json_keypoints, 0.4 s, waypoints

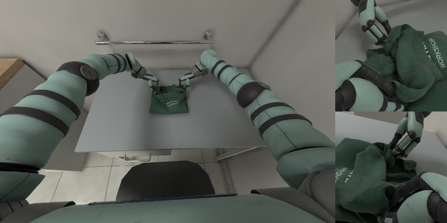R 563 -118 231, -50 10 -86, 35 93 -10, 0, tips 14 35 104, 17 49 105, 3 41 105. L 564 42 231, -50 -10 -86, -35 93 10, 0, tips 13 -35 106, 18 -48 106, 3 -44 106. Base. Head -3 52. Camera 140 -5 732, 50 -3 -86, -5 -100 1
{"right": {"points": [623.5, -130.1, 334.1, 559.9, -127.3, 231.9, 566.9, -108.7, 230.0], "thumb": [14.5, 34.6, 104.4], "index": [17.2, 48.9, 104.5], "middle": [2.9, 40.7, 105.3]}, "left": {"points": [623.4, 53.6, 334.6, 560.2, 51.3, 232.2, 567.2, 32.7, 230.2], "thumb": [13.2, -35.1, 105.8], "index": [18.1, -47.9, 105.6], "middle": [2.9, -43.7, 106.3]}, "base": [0.0, 0.0, 0.000], "head": [-0.052, 0.900]}

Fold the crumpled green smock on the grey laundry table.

{"right": {"points": [623.5, -129.9, 334.1, 554.5, -141.6, 233.4, 572.5, -93.9, 228.5], "thumb": [12.4, 17.3, 104.4], "index": [17.7, 61.1, 105.5], "middle": [3.9, 61.5, 105.1]}, "left": {"points": [623.3, 53.6, 334.3, 554.5, 66.2, 233.4, 572.7, 18.0, 228.3], "thumb": [12.3, -16.9, 104.7], "index": [17.6, -61.1, 105.6], "middle": [3.9, -61.7, 105.7]}}
